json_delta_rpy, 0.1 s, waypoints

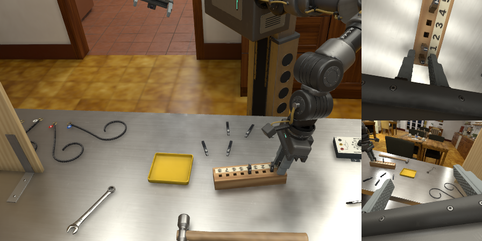R 442 1 303, 50 87 -7, 81 -43 40, 110. L 394 655 56, 23 -11 -97, -43 -90 0, 26. Camera 873 1135 771, -31 -71 -63, -88 46 -9

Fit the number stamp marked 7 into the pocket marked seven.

{"right": {"position": {"x": -0.3, "y": -0.7, "z": 0.2}}, "left": {"position": {"x": 0.8, "y": -0.5, "z": 0.4}, "rotation": {"roll": 0.1, "pitch": -0.3, "yaw": 0.5}}}
